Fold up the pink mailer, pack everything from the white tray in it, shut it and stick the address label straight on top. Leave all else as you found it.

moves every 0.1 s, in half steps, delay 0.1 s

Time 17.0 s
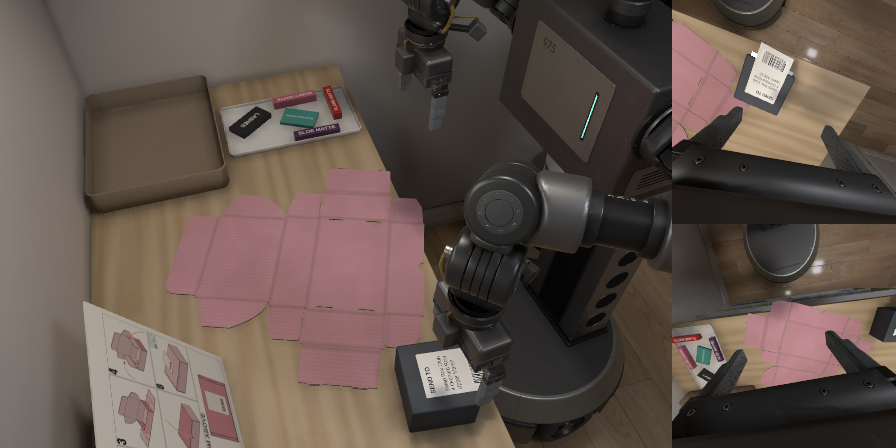C550 R531671462500600500536500407110e513601521 L535690348500600500535500406110e595616337

hold
R500496500 L500496500
R500488500e500488500 L500488500e500488500
R500476500e500476500 L500476500e500476500
R501464501e499464499 L500464500e500464500
R501456501e500458500 L501454501e500456500
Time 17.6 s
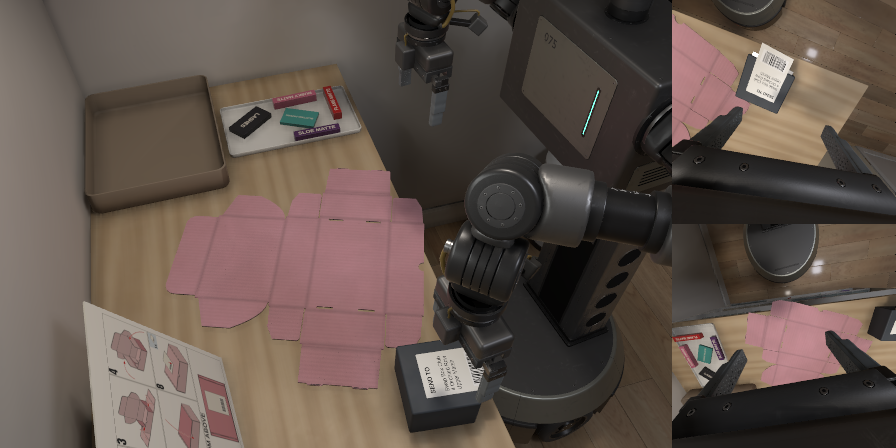C550 R531668462500600500536500407110e513599521 L535686348500600500535500406110e595613337

R501446501e504450501 L501446501e500450503
R500446500e504450501 L500446500e500452503
R500452500e501454501 L500452500e500456500
R500458500e500456500 L500456500e500456500
R500458500e500456500 L500458500e500456500
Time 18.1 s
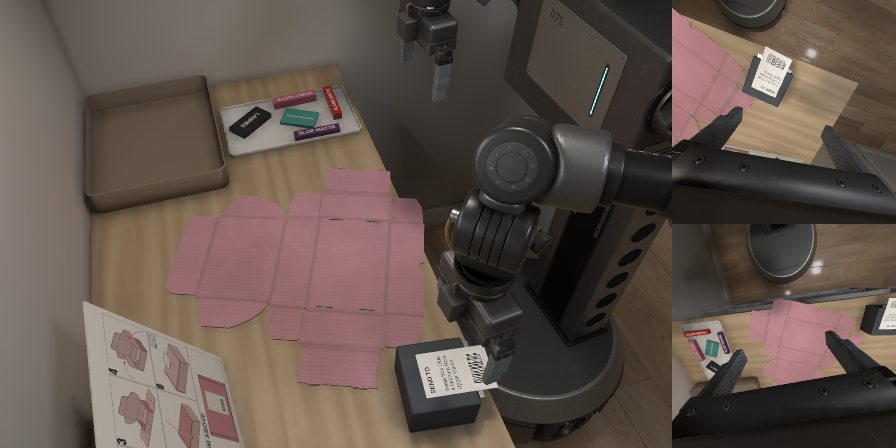C550 R531655462500600500536500407110e514587521 L535674348500600500535500406110e595602337

R500456500e500456500 L500456500e500456500
R500456500e500456500 L501456501e500456500
R500456500e500456500 L501456501e500456500
R500456500e500456500 L500456500e500456500
R500454500e500456500 L500454500e500456500
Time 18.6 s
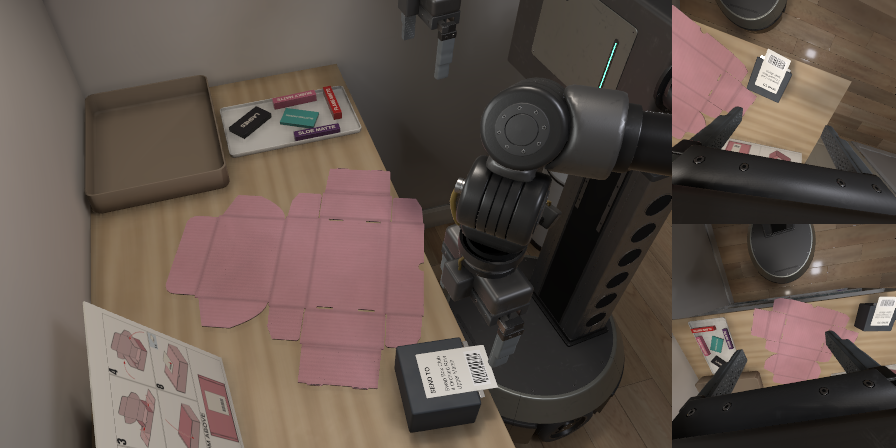C550 R531644462500600500536500407110e514575521 L536662348500600500535500406110e595590337

R500456500e500458500 L500456500e500456500
R501458501e499458501 L500458500e500458500
R501458501e499458501 L499458501e500458500
R499458501e499458501 L499458501e499458499
R499458501e499458499 L500458500e500458500
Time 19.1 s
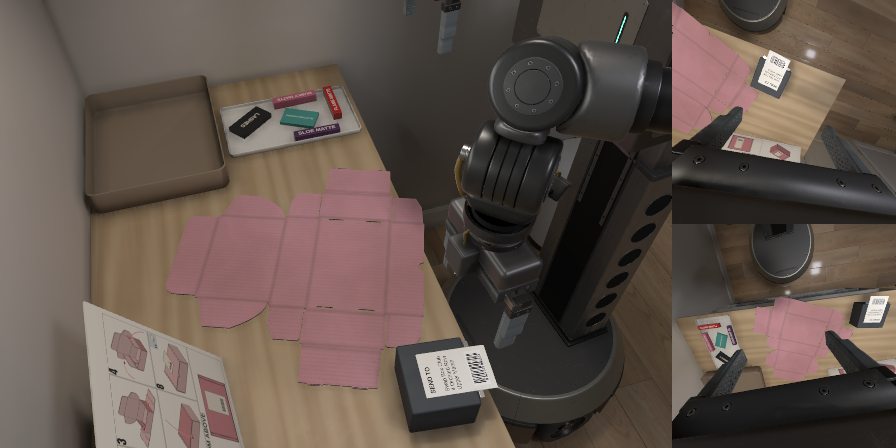C550 R531633462500600500536500407110e514564521 L535651348500600500535500406110e595579337

R500458500e500458500 L500458500e500458500
R500462500e499460499 L500462500e501460499
R500472500e494466497 L501472501e500466497
R501486501e494480497 L501484501e500480497
L500496500
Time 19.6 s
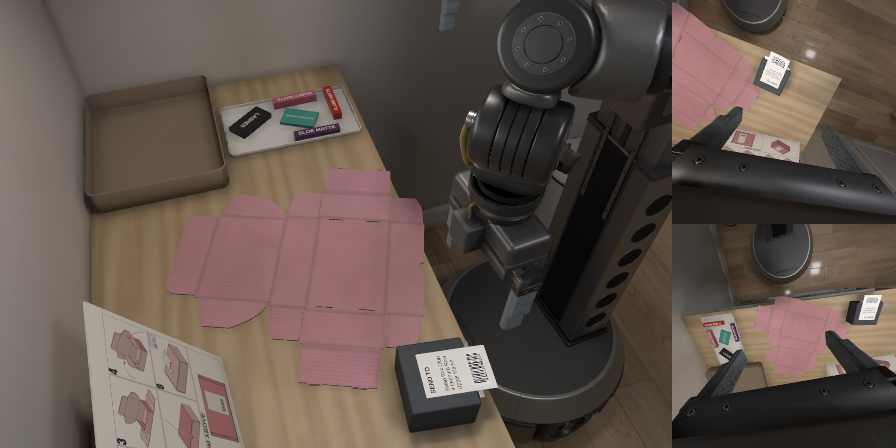C550 R531624462500600500536500407110e513554521 L536642348500600500535500406110e595569337

hold
hold
hold
R500498500
B500500499
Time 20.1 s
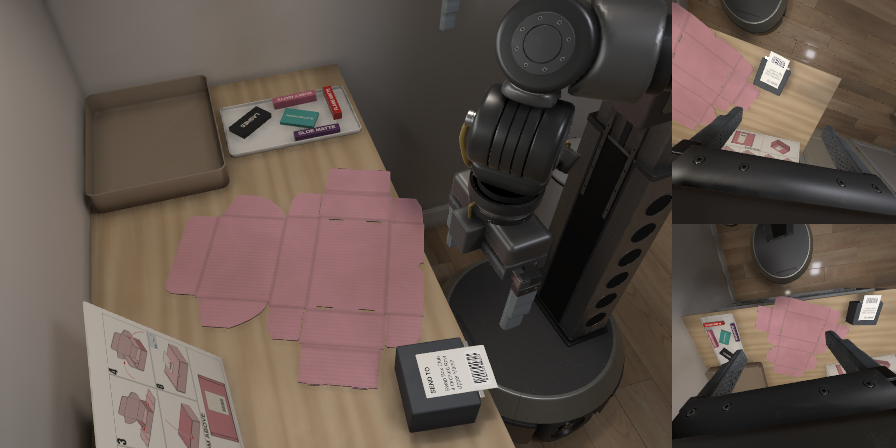C550 R531624462500600500536500407110e513553521 L535642348500600500535500406110e595568337

L500498500 B500500489
B500500473
R499500504 L497498503 B500500459
B500500458
L496498507 B500500469
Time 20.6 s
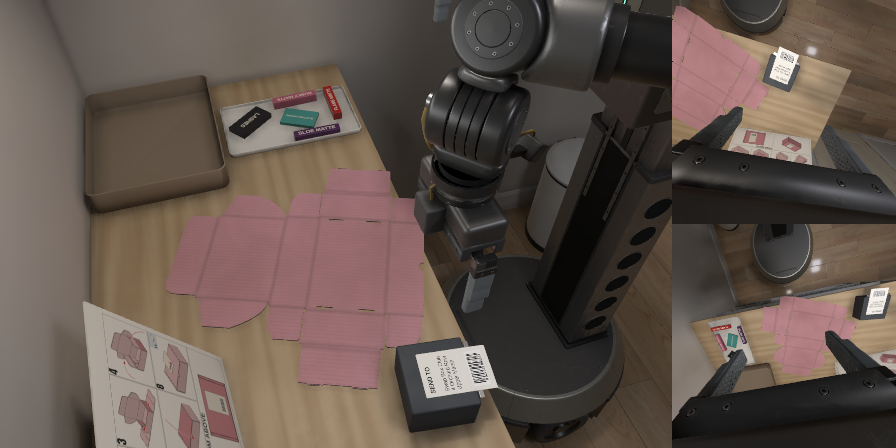C550 R530624470500600500528500404110e516553529 L525642356500600500527501404110e586568339

B500500487
R504498493 L507500493
L508502488
hold
hold
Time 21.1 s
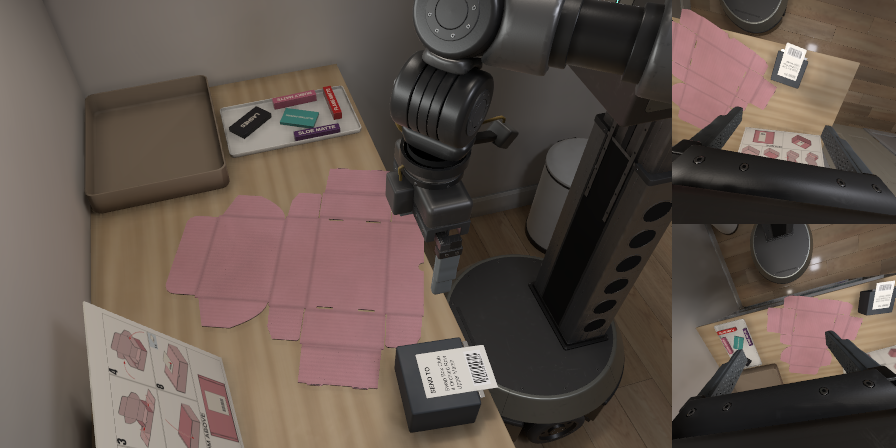C550 R530623473500600500524500403110e519553535 L520642360500600500523500403110e578568342

hold
hold
hold
hold
hold
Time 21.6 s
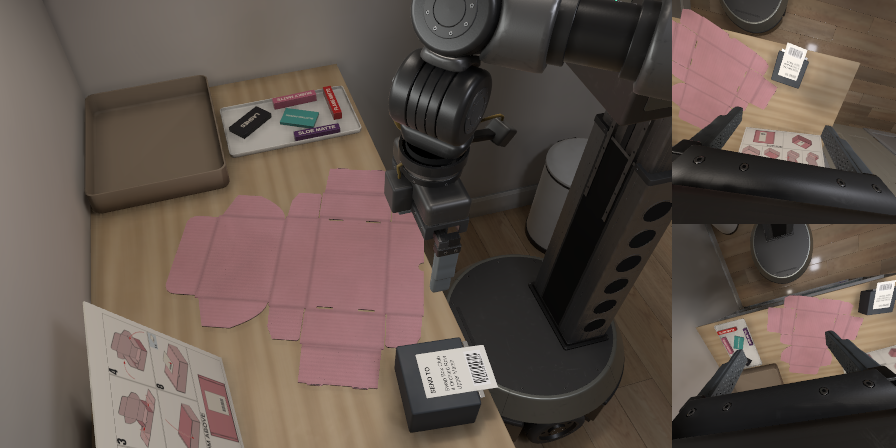C550 R529624474500600500524500403110e519553535 L520642360500600500523500403110e578568342

hold
hold
R499502501500504500500
R498504496499508499500
R497506492499514499500
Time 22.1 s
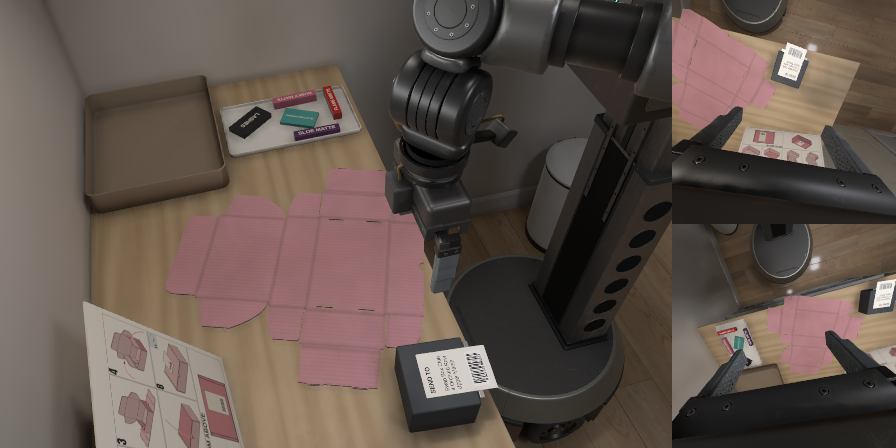C550 R529624474500600500522500402110e519553535 L520642360500600500523500403110e578568342

R494508489497520497500
R492510488497526497500
R491512486496532496500
R488516484496536496500e490514496
R488518481496542496500e490516496
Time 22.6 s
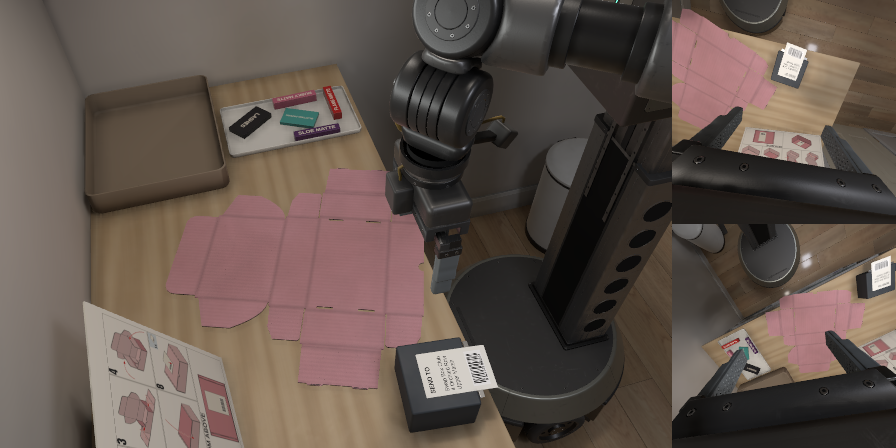C550 R527626470503600497500497400110e517557534 L520642360500600500523500403110e578568342

R486520477495548493500e488518495
R485524475495552493500e484524497
R480526474494558492500e483528495
R480528474495562490500e481530494
R479532473495566487500e481532494
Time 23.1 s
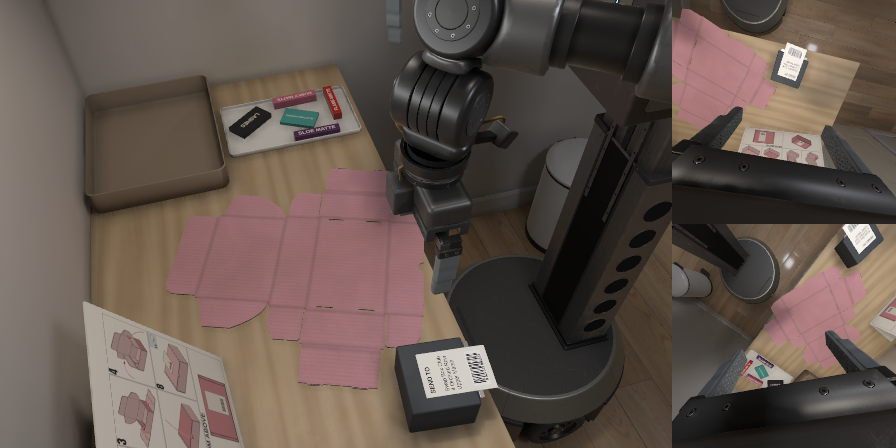C550 R523632464506599491456495410110e513562532 L520642360500600500523500403110e578568342

R477536471495570487500e481534494
R476538470496574486500e481536494
R474540469498578485500e480540492
R472542469498582485500e481540491
R472544472499584483500e481542494
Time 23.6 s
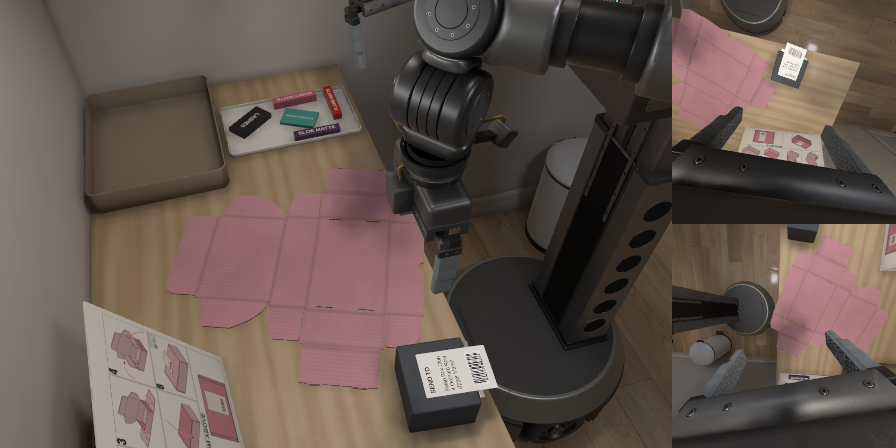C550 R517642456510598483410502456110e508571530 L520642360500600500523500403110e578568342

R472548472499588480500e483544495
R470550473500590479500e484546494
R469552475500590479500e484548494
R469552475502590477500e484548494
R468556476502590477500e486548495
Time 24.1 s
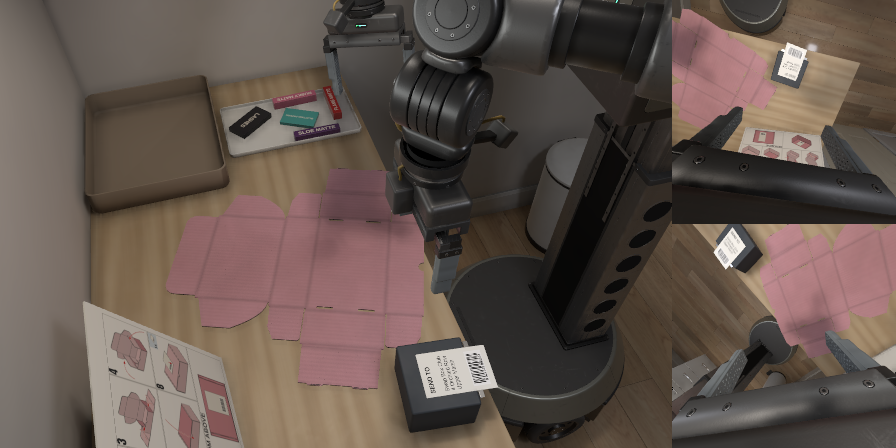C550 R509655449512596475407520532110e504582528 L520642360500600500523500403110e578568342

R469560477503592476500e488548492
R469562480503594476500e490548493
R471562482503594476500e490550496
R471562484503590476500e491548498
R471562487503590473500e493550496
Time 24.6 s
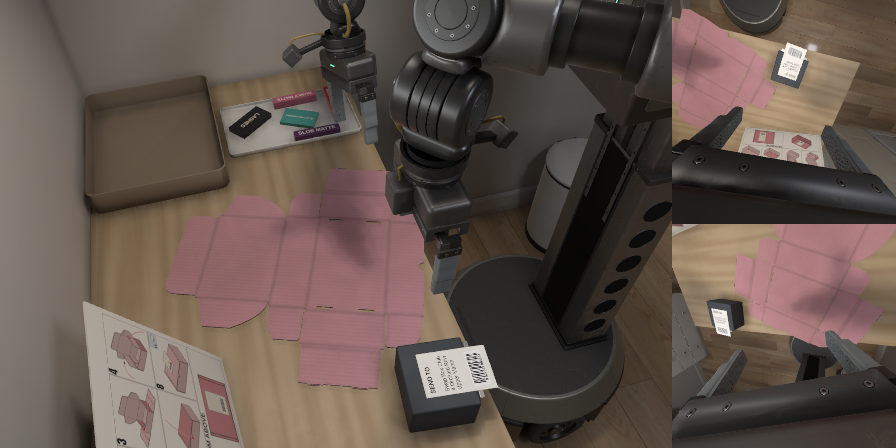C550 R501670444510595469466532588110e501595526 L520642360500600500523500403110e578568342

R471562490502588474500e494550497
R473564494503586476500e494548500
R476562497503584476500e498544496
R477560498503580476500e497540497
R480558498502576477500e499544499
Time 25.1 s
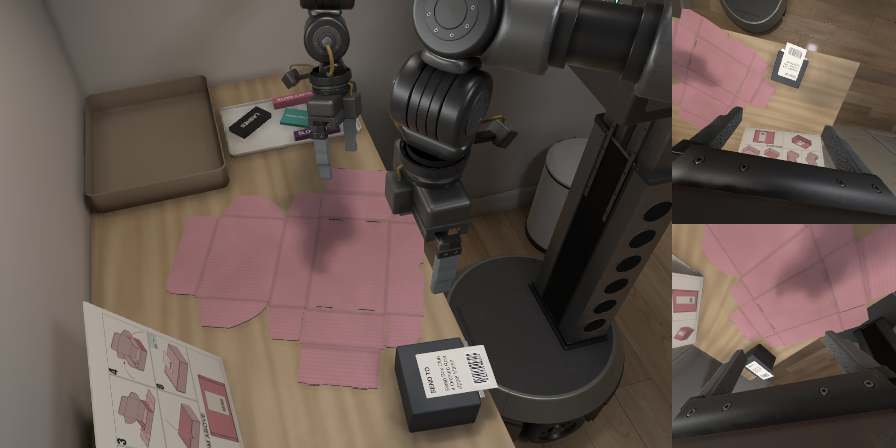C550 R494686442506594466543529586110e500607525 L520642360500600500523500403110e578568342

R482556499502572480500e500540497
R482556502502570480500e501538499
R483550504502566483500e501532496
R487548505502560483500e503536500
R490544505501554484500e503532503
